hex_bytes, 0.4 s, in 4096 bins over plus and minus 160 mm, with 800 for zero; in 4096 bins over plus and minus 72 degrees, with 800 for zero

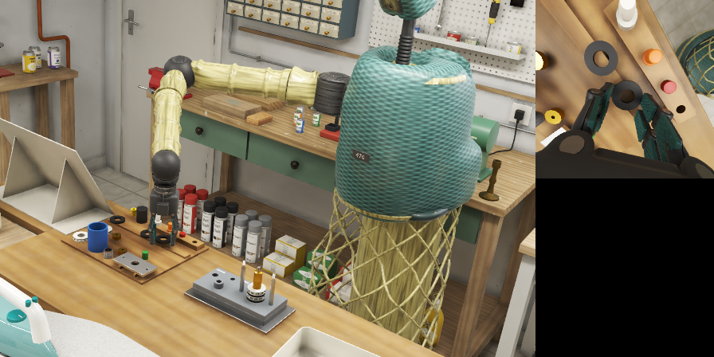R -219 999 1830, 0 100 0, 100 0 2, 46. Camera 1042, 4 39 92, 100 -9 0

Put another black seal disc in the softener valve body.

7FC7FC718800800800A32
